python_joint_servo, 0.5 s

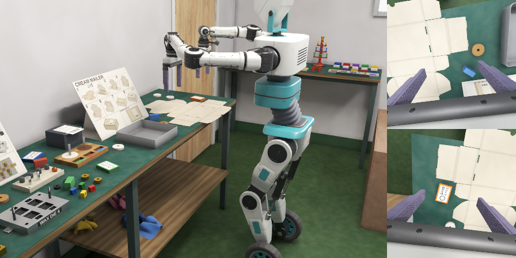R joints 100 26 -96 67 -81 92 -142, 574 -179 180, 0 0 -100, -5 100 0, 128. L joints 91 32 -79 75 88 -100 46, 554 200 179, 0 0 -100, -5 100 0, 128. Torso joints 373. Base. Camera -543 1942 696, 46 -82 -34, -87 -49 1
right.servo_j([1.741, 0.459, -1.668, 1.174, -1.421, 1.605, -2.481])
right.gripper.move(0.128)
left.servo_j([1.580, 0.552, -1.385, 1.303, 1.531, -1.754, 0.797])
left.gripper.move(0.128)
torso.move(0.373)
base.move(0.000, 0.000, 0.000)

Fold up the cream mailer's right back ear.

right.servo_j([1.651, 0.390, -1.691, 1.036, -1.461, 1.532, -2.559])
right.gripper.move(0.088)
left.servo_j([1.504, 0.494, -1.413, 1.177, 1.465, -1.671, 0.723])
left.gripper.move(0.085)
